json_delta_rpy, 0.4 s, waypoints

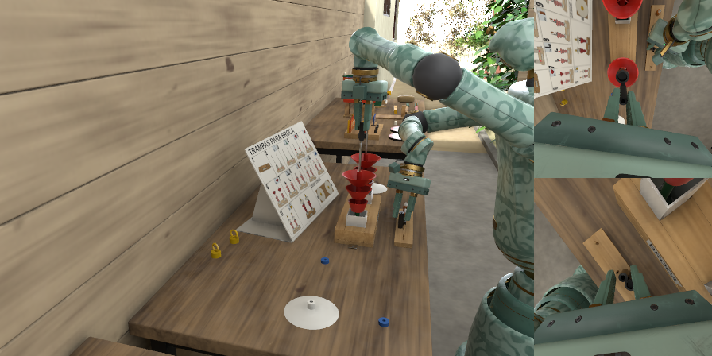R 414 24 806, 13 32 -94, 92 -40 -1, 27. L 537 90 1084, 0 0 -100, -97 23 0, 13. Base. Camera 411 1286 1344, 30 -90 -33, -95 -31 -2

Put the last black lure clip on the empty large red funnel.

{"right": {"grip": 0.09}, "left": {"position": {"x": -0.7, "y": 0.3, "z": -12.6}, "grip": 0.09}, "base": {"forward": 0.0, "left": 0.1, "turn_left": 0.0}}
